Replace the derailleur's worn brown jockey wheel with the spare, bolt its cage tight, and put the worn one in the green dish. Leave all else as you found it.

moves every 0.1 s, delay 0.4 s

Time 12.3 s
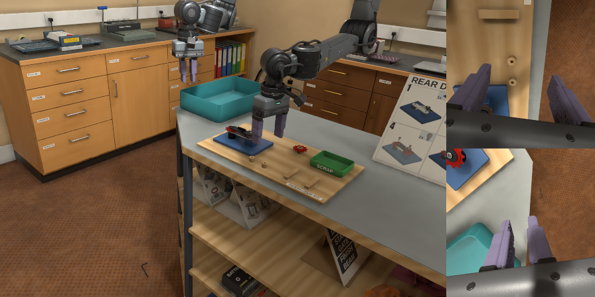C527 R473588540501600500407501462022e501543618 L535610478500600500420500440076e604545531

B500443501
B500439501
B500436500
B500433500
B501431500
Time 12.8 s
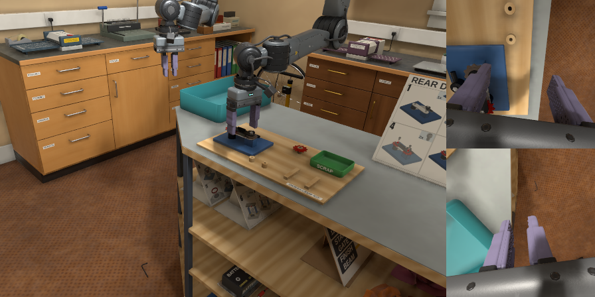C527 R452588559501600500407500462022e478543639 L514610497500600500420500440076e581545552

B501430500
L499500500 B500429500
B500429500
B500429500
B500430500
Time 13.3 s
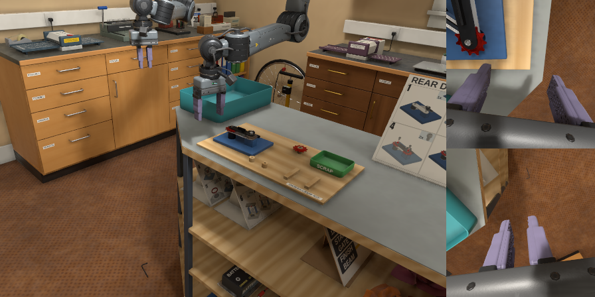C527 R425588584501600500407501462022e450543665 L487610522500600500420500440076e554545578

B500432501
B500435501
B500438500
B500441500
B499444500
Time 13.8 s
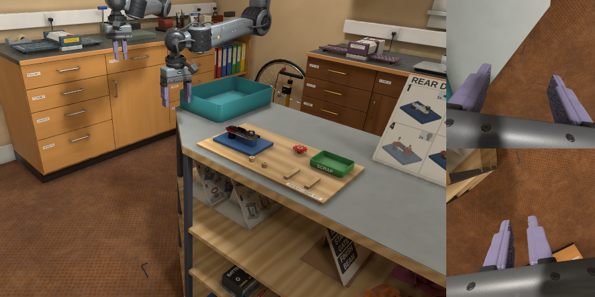C527 R396588611501600500407500462022e422543691 L458610549500600500420500440076e525545604

B499449500
B500454500
B500460500
B500466500
B500471500
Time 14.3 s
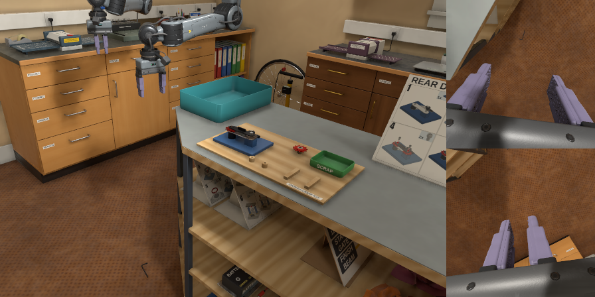C527 R374588632501600500407500462022e402543710 L436610570500600500420500440076e506545622

B500477500
B500484500
B500491500
hold
B500500495
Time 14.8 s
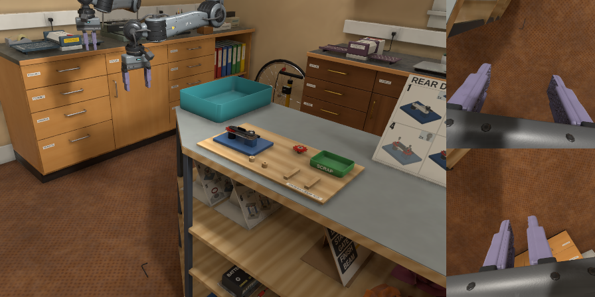C527 R359588646501600500407501462022e387543724 L421610584500600500420500440076e490545637

B500501486
B500500477
B500499468
B500499460
B500500453
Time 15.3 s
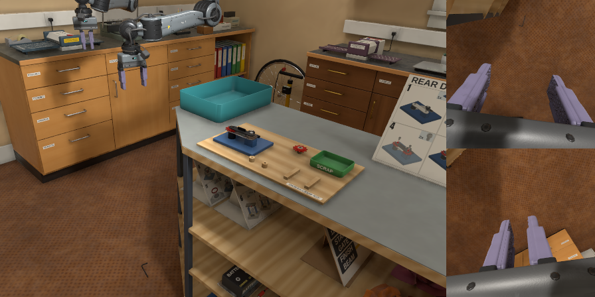C527 R355588650501600500407501463022e384543729 L416610588500600500419500441076e486545640

B500500447
B500500441
B500500435
B500500430
B500500426
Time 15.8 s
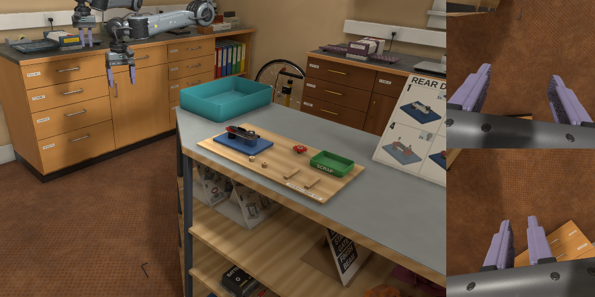C527 R349588664501600500403501475022e388543737 L402610594500600500413500451076e478545637

B500500423
B500500421
B500500420
B500500420
B500500420
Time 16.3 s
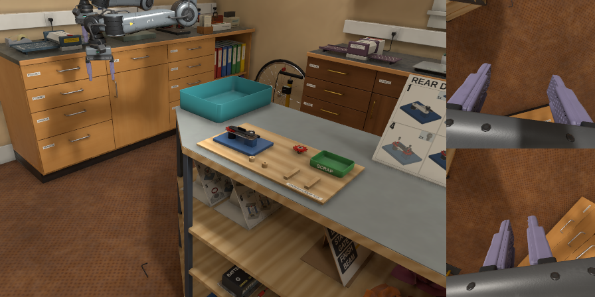C527 R344588696501600499400501504022e403543757 L374610614500600500402500478076e457545633

B500500422
B500500425
B500500429
B500500433
B500500438
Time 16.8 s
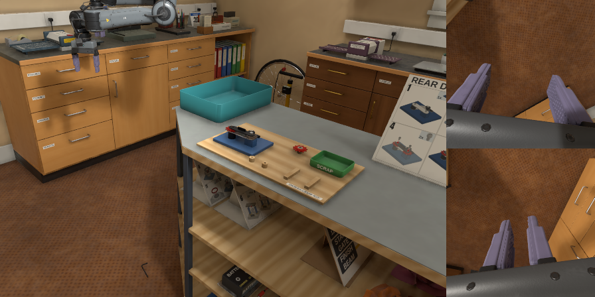C527 R347588728500600499405501531022e419543769 L354610640500600500400500506076e441545636

B500500444
B500500451
B500500459
B500500466
B500500474
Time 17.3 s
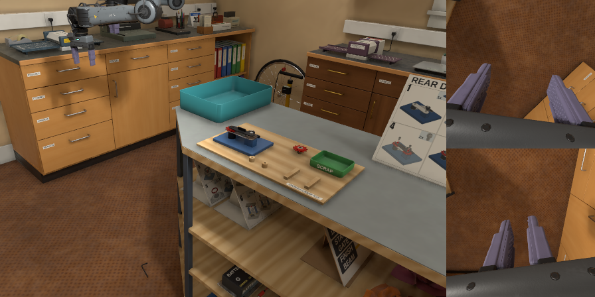C527 R359588758500600499418501557022e442543777 L341610673500600500406500535076e421545644

B500500483
B500500492
hold
hold
hold
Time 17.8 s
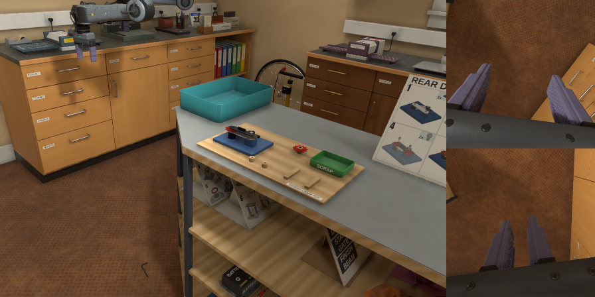C527 R368588771500600499426501568022e451543779 L338610689500600500412500547076e415545649

L499501499
L497502495501498500500
L494503490502497500500
L492504485503496500500
L490506480503494500500
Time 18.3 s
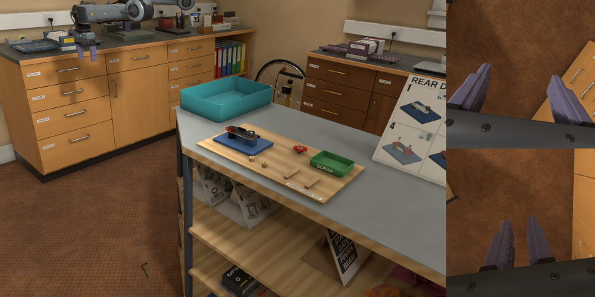C527 R369588772500600499427501568022e451543779 L338610690500600500412500548076e415545649

L489509474504492500500e503500501
L488511468505491500500e505501502
L490513463505490500500e504501501
L491515456505489501500e504501500
L494518450504487502500e505500499
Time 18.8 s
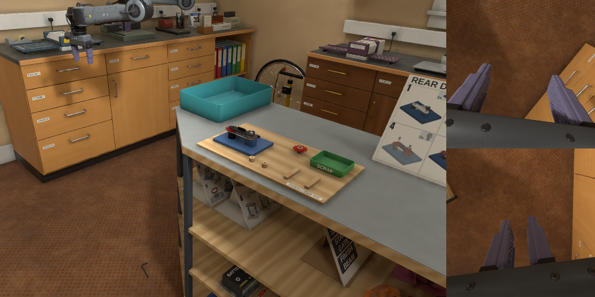C527 R369588772500600499427500568022e451543779 L334612683500600504409498542076e415545648

L499520445504486502500e506501499
L506522441503486502500e507501499
L513524437502485503500e508501499
L521527435501485502500e509501500
L530529435499484502500e509501500
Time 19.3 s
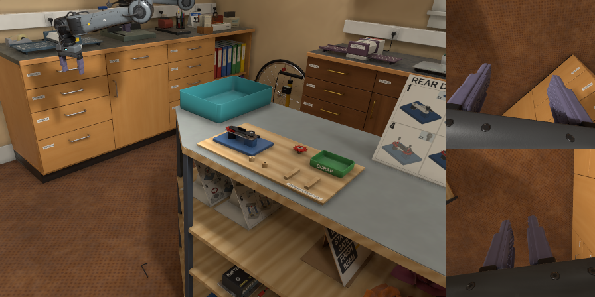C527 R369588772500600499427500568022e451543779 L329620661498599514403495522076e417545649

L540529436498484501500e510501500
L549529437497485500500e510501500
L556528440496486499500e510501499
L562527446496486497500e509500498
L566524452496487496500e508500497
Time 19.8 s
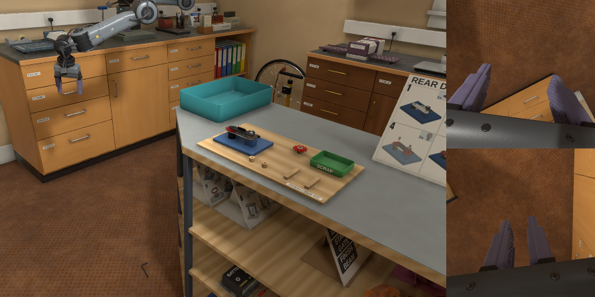C527 R369588772500600499427500568022e451543779 L340636623489598515401490490076e421546649

L566521459496489496500e508501497
L565519467496490495500e508501497
L562516474497491495500e507501498
L557513481497492496500e506500499
L551511487498493496500e505500499
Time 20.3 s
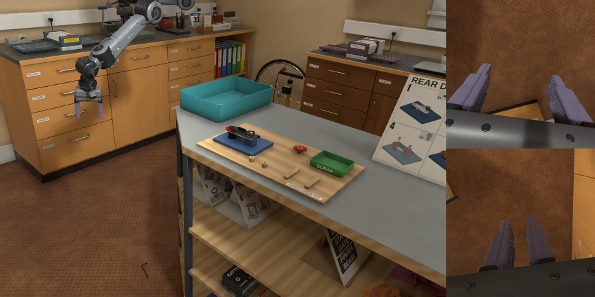C527 R369588772500600499427501568022e451543779 L369649595489599508406492467076e425546648

L543509491498494496500e504500499
L534506494499495497500e503500499
L526504497499497497500e503500500
L517503498499498498500e502500500
L507502500
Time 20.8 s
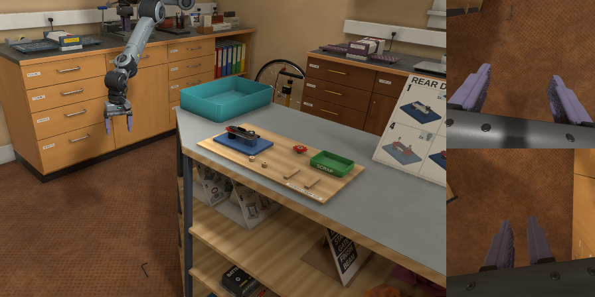C527 R369588772500600499427501568022e451543779 L402658582496600502412497452076e428546647

L501500500
hold
hold
hold
R500501500 L500501500
